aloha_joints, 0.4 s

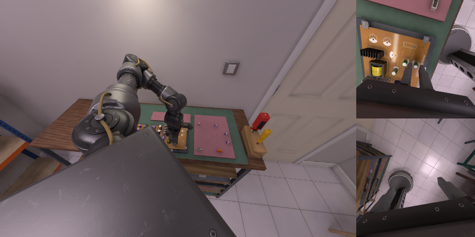R joints -26 136 25 109 -66 35 137, 452 -444 385, 0 0 -100, 0 -100 0, 110. L joints 87 66 -122 132 -64 -23 -72, 312 394 64, 0 0 -100, -67 -74 0, 18. Torso joints 841. Base. Head 54 47. Camera 98 65 687, 40 56 -73, 81 -59 0
[1.519, 1.155, -2.121, 2.300, -1.115, -0.401, -1.250, 0.16, -0.445, 2.369, 0.431, 1.903, -1.156, 0.606, 2.389, 1.00, 0.841, 0.000, 0.000, 0.000, 0.942, 0.812]

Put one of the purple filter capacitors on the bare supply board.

[1.617, 1.050, -2.073, 2.156, -1.166, -0.228, -1.253, 0.25, -0.450, 2.370, 0.431, 1.899, -1.153, 0.605, 2.388, 1.00, 0.842, 0.000, 0.000, 0.000, 0.939, 0.813]
